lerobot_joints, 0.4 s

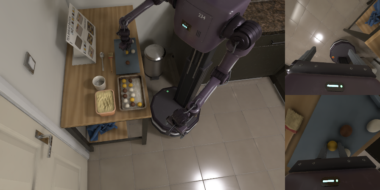R joints -39 39 20 84 -55 -34 131, 189 -497 823, 0 0 -100, -99 -10 0, 33. L joints -5 -1 6 96 -18 -92 12, 423 239 911, 0 0 -100, 0 -100 0, 110. Torso joints 931. Base. Camera 824 379 2014, -33 -36 -87, -74 68 1
{"right_j1.pos": -39.4, "right_j2.pos": 39.4, "right_j3.pos": 20.2, "right_j4.pos": 84.3, "right_j5.pos": -54.7, "right_j6.pos": -33.6, "right_j7.pos": 130.6, "right_grip.pos": 30, "left_j1.pos": -4.8, "left_j2.pos": -0.9, "left_j3.pos": 6.4, "left_j4.pos": 96.3, "left_j5.pos": -17.9, "left_j6.pos": -91.7, "left_j7.pos": 11.6, "left_grip.pos": 100, "t1.pos": 931.4, "forward.pos": 0.0, "left.pos": 0.0, "turn_left.pos": 0.0}

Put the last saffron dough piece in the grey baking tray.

{"right_j1.pos": -39.7, "right_j2.pos": 39.3, "right_j3.pos": 20.4, "right_j4.pos": 84.4, "right_j5.pos": -54.4, "right_j6.pos": -33.2, "right_j7.pos": 130.3, "right_grip.pos": 27, "left_j1.pos": -4.7, "left_j2.pos": -0.9, "left_j3.pos": 6.4, "left_j4.pos": 96.3, "left_j5.pos": -17.9, "left_j6.pos": -91.7, "left_j7.pos": 11.6, "left_grip.pos": 100, "t1.pos": 931.4, "forward.pos": 0.0, "left.pos": 0.0, "turn_left.pos": 0.0}
